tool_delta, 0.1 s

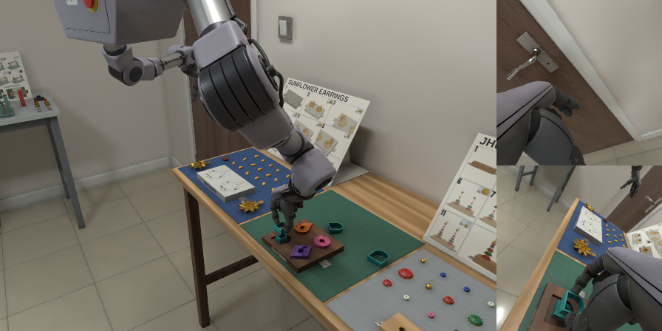R 75 552 788, 0 100 0, -37 0 93, 12, tips 15 28 124, 22 66 125, 5 44 70, -11 41 63, -27 38 56. L -209 455 1644, 0 100 0, -67 0 -74, 96, tips 15 12 123, 26 -105 124, 5 -106 125, -16 -106 122, -40 -102 103. Base. Camera 614, -1 44 90, 100 3 0

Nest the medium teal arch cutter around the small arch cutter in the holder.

R501500512500500504488t500504499i500497499m500500500r500500500l500500500 L500500500 B500500500
